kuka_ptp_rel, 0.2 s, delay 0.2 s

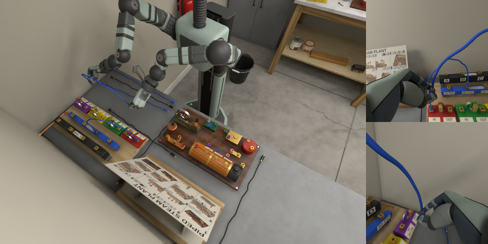R joints 137 5 22 98 64 7 85, 612 -299 222, 66 -8 -75, 4 -99 14, 3, tips 13 29 104, 13 50 106, 6 38 52, -9 36 47. L joints 135 19 59 106 54 16 42, 586 40 272, 38 -52 -77, -83 -55 -4, 2, tips 14 -29 104, 14 -50 107, 6 -38 53, -9 -36 46. Torso joints 736. Base. Camera 788 599 994, -35 -38 -86, -68 73 -5

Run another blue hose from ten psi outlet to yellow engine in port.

R: PTP_REL {A1 -1.59, A2 -1.61, A3 1.11, A4 -2.11, A5 0.96, A6 -1.18, A7 2.37}
R: GRIP(0.0)
L: PTP_REL {A1 0.46, A2 -1.12, A3 0.67, A4 -5.01, A5 -0.49, A6 -2.87, A7 -1.23}
L: GRIP(0.0)
